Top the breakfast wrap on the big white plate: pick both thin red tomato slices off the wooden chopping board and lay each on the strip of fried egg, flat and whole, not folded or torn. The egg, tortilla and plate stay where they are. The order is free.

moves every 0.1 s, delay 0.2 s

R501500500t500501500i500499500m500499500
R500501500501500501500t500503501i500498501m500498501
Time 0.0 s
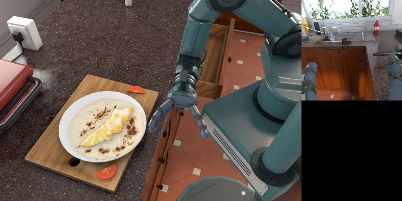C549 R514626336481507402402502519106t500437622i510562623m490562623e541567392

R497503499503501502500t500512504i500491503m500491503
R493507498506502504500t500504500i500496500m500496500
R487513498509503506500t500502499i500496499m500496499
R481519497514503508500t500499497i500500498m500500498
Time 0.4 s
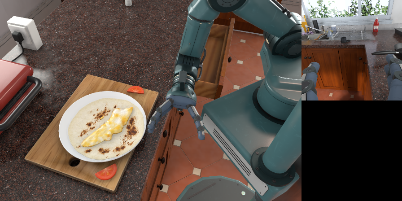C549 R513627336480510402402499520102t500442624i510558625m490558625e540567392

R475524496518504510500t500502499i500498499m500498499
R470529495522504511500t500508499i500497499m500497499
R466533494525503511500t500505500i500495500m500495500
R464535493527502510500t500507500
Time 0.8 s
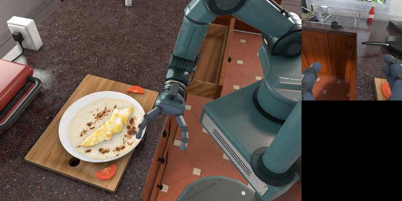C549 R503637335473527408404482522097t500444622i510555623m490555623e539567389

R463535493527501509500t500505501i500494501m500494501
R465533494526500507500t500500499i500496500m500496500
R468531495524499506500t500506500i500490500m500490500
R473526496520498504500t500507499i500490499m500490499
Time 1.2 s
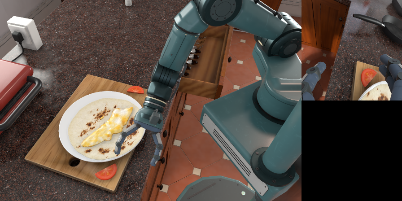C549 R487652332467556424408462513084t500452623i510550624m490550624e534569382

R479520496516498502500t500509500i500490500m500490500
R485514498511499501500t500507500i500496500m500496500
R491509499507499501500t500506500i500495500m500495500
R496505499504500501500i500499500m500499500
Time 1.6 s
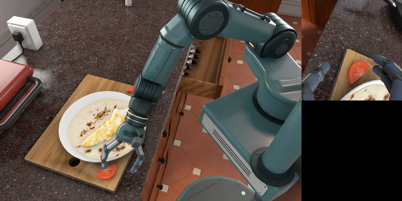C549 R477662331466571439410457500068t500457622i510540623m490540623e527574375

Rt500502500i500493499m500493499
Rt500499500i500497500m500497500
Rt500502500
Rt500505500i500496500m500496500
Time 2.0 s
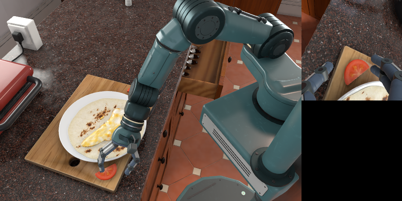C549 R474665331465575444410456496058t500463622i510535623m490535623e525575373

Rt500514498i500490499m500490499
Rt500501500i500501500m500501500
R502499500i500503500m500503500
R503499500
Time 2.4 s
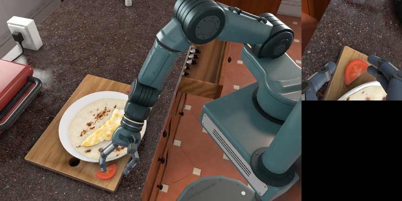C549 R474665330465575444410456496045t500470622i510529623m490529623e525575373

hold
hold
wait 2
R500501499
R500503499501500500500
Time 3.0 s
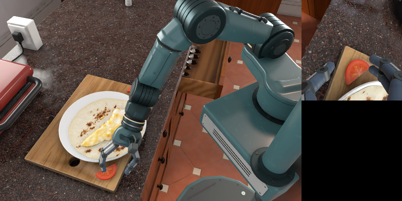C549 R475665331465575444410456496054t500465622i510534623m490534623e525575374

R499504499
R500504499501500499500
R500505499
R500505499
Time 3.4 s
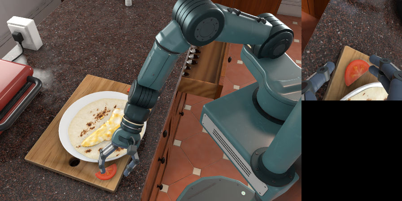C549 R474667330466576444410456496054t500465622i510534623m490534623e524576373

R501505500
R501505500
R501505500
R501505499
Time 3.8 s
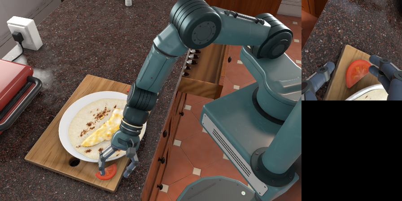C549 R473669330466576445410457496054t500465622i510534623m490534623e523578373

R501505500
R501505500
R502505500
R502505500
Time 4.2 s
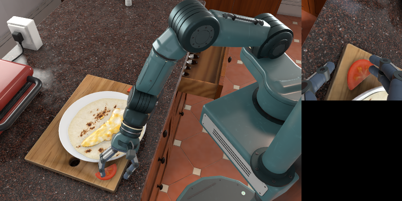C549 R473672330466576445410457496054t500465622i510534623m490534623e522580372

R501505500
R501505500
R501505500
R501499500
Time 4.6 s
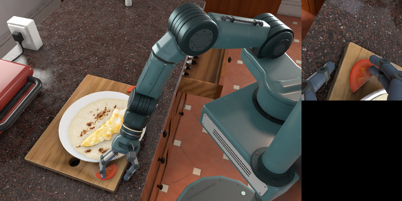C549 R473674330466576444410457496054t500466622i510534623m490534623e522582372

hold
Rt500498500
hold
hold
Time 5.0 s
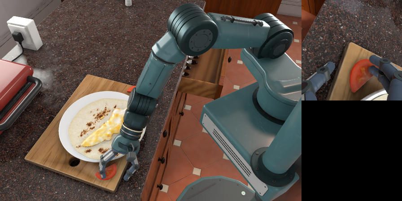C549 R473674330466576445410457496054t500466622i510534623m490534623e522582372

hold
R500500501501501497500t500498500
R498500501502502495500
R498500500502501495500
hold
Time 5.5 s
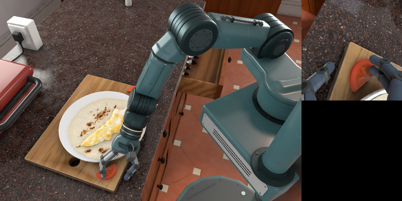C549 R473674330467577445409458496054t500465622i510534623m490534623e521581372

R503500500500500499500t500501500
R506499500
R508499499
R510500499
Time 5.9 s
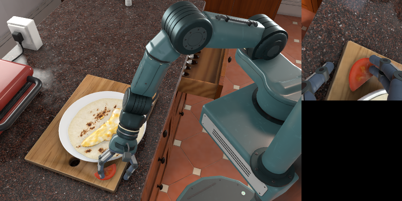C549 R473674330470579447407463496056t500464622i510534623m490534623e519580371

R511500499
R512500498
R512500498m500499501
R511500499
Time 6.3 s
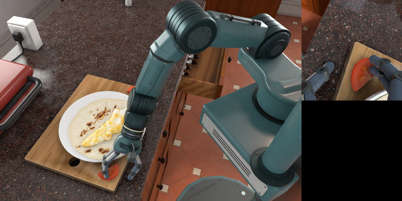C549 R476674330470579447407463496055t500465622i510534623m490535623e521580371

R510500499500500502500m500498501
R508500499500500506500t500504500i500496500m500495500
R505500499500499509500t500512500i500488500m500488499
R502500499499497511500t500512500
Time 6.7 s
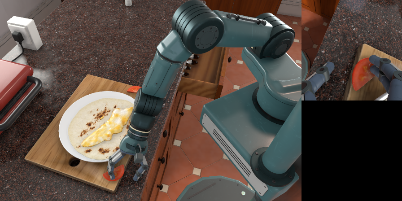C549 R480674330469579447408462496055t500465622i510534623m490536624e525580371

R499501500499496512500t500512500i500488500m500488499
R498501501499497513500t500512500i500488500m500488500
R498500501499497512500t500504500i500490500m500488500
R499500500498497511500t500504500i500495500m500490500
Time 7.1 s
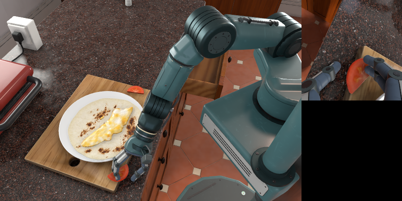C549 R481674329460573445415448494033t500477622i510523623m490526623e532584372

R499500501498497511500t500503500i500497500m500494500
R500501501499496510500t500501500i500499500m500499500
R500501501499496509500t500502500i500498500m500498499
R500500501499497509500m500497499
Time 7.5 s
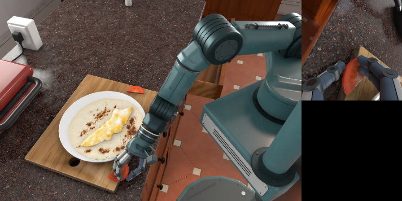C549 R479674329451564441425434491019t500483622i510515623m490518624e537589373

R500500501498497508500t500502500m500496499
R500500500498497507500t500501500m500497500
R500501501499497507500t500502500i500498500
R500500501499497506500t500500501i500501500m500498500
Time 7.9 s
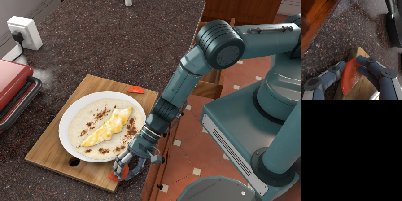C549 R479674330446558438434426489016t500485622i510514623m490517623e539594374

Rt500500501i500501500
R501500500499499501500t500499500i500501500m500497500
hold
hold
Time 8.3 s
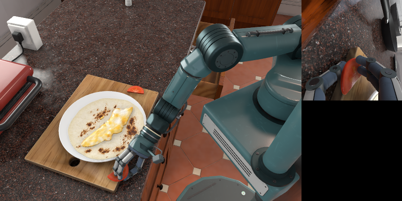C549 R479675330444551435441420488014t500486623i510513623m490515623e540596375

R502497500
R502494500t500504500i500496500m500494499
Rt500505500i500495500m500493499
Rt500505500
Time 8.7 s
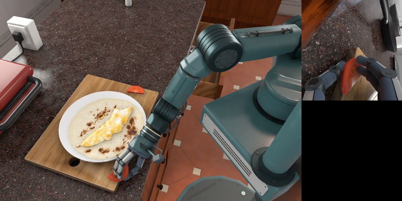C549 R479674330444551434441420488014t500485622i510514623m490514624e540596375

R501499500t500505500i500495500m500495500
Rt500505500i500495500m500495500
Rt500505500i500495500m500495500
Rt500506500i500494500m500493500
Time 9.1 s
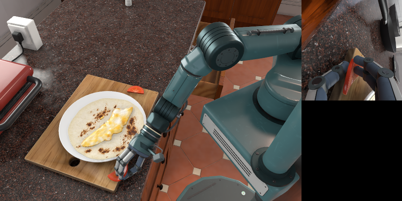C549 R479673330444551434441420488005t500490622i510509623m490509623e540595375

Rt500507499i500494499m500493499
Rt500506499i500493499m500491498
Rt500505498i500496498m500494497
Rt500505498i500496498m500493497
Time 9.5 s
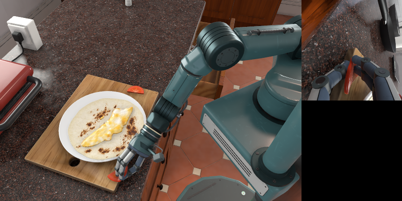C549 R479673330444551434441420488000t500492624i510506624m490507625e540595375

R501498500i500496498
R501494500
R500489500
R499483500
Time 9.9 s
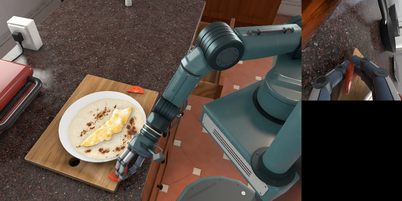C549 R479673330444551434441420488000t500493624i510506624m490507625e540595375

R499477501
R498472504e498476504
R494471512e495473510
R489473521e494476516
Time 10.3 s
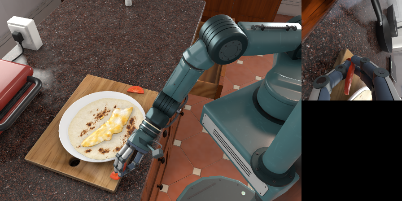C549 R478666330444551434441420488000t500493624i510505624m490506625e541589375

R485484532
R482495540
R482501542
R483503539
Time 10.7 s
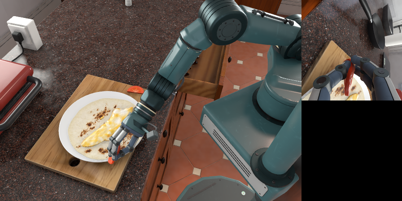C549 R474656338444551434441420488000t500493624i510505624m490506625e539580382

R486503533
R488503527
R491502522
R494501517
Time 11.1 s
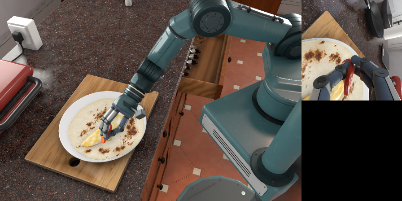C549 R466657355445551434441420488000t500493624i510505624m490506625e534583392

R496501511
R498501506
R500499502
hold
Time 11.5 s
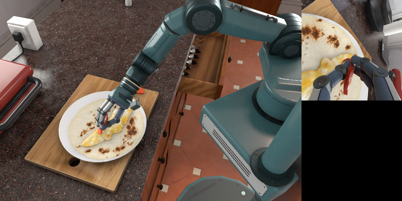C549 R463658363444551434441420488000t500493624i510505624m490506625e531585397

R502499500
hold
R501499500
R499499500
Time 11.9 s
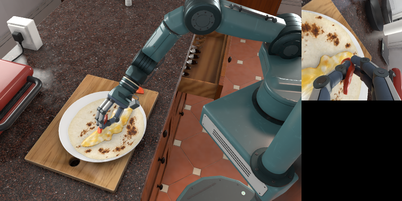C549 R462658363444551434441420488000t500493624i510505624m490506625e531585397

R496500501
R492502502
R490504502
R496507500
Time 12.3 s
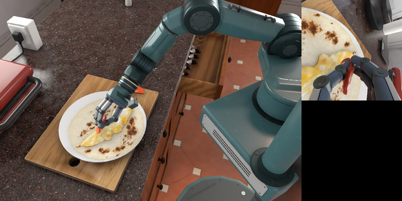C549 R461658364444551434441420488000t500493624i510505624m490506625e530586398

R505508498
R511508497
R512509496
R510509496
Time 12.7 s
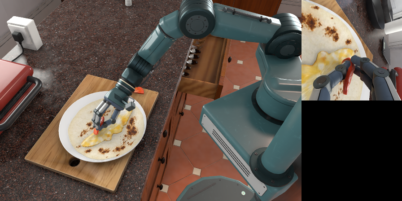C549 R460662364444551434441420488000t500493624i510505624m490506625e529589398

R509509497
R507508498
R505505498m500495498
R503500498t500501498i500499499m500498498
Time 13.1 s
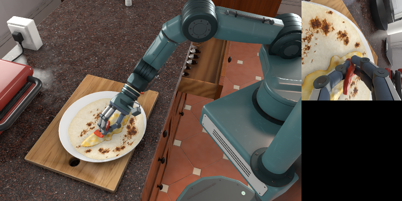C549 R463666363444551434441420488000t500493624i510505624m490506625e530591397

R502496499t500495499i500505499m500504499
R502495500t500492499i500509499m500508499
R501496500t500492499i500509499m500509499
hold
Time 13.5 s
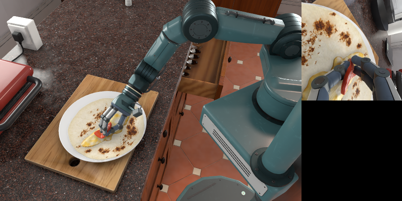C549 R464666362444551434441420488002t500491623i510507623m490507624e530591397

Rm500504500
Rt500499500
hold
R502499499t500497500i500503500m500503500
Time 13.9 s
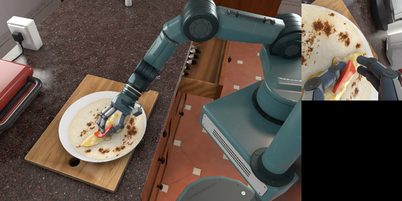C549 R464666362444551434441420488016t500484622i510515623m490515623e530591397

R505498499
R509497498t500496500i500504500m500504500
R514495497t500496500i500504500m500504500
R517491497
